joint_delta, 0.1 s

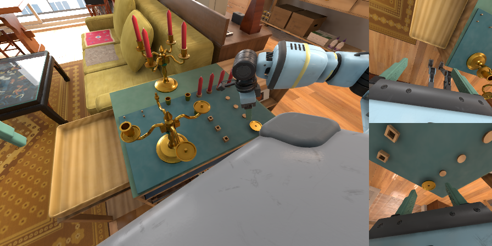R joints 110 77 -90 114 79 -102 -12, 378 -466 105, -26 -28 -93, 76 -65 -2, 72. L joints 130 47 -75 109 -78 107 -116, 473 225 305, 0 0 -100, 0 -100 0, 110. Torso joints 343. Base. Head -32 54. Camera 197 -39 533, 50 -31 -81, -53 -85 0

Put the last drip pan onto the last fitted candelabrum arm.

R462554491492512531586502 L500500500500500500500500 B500500500
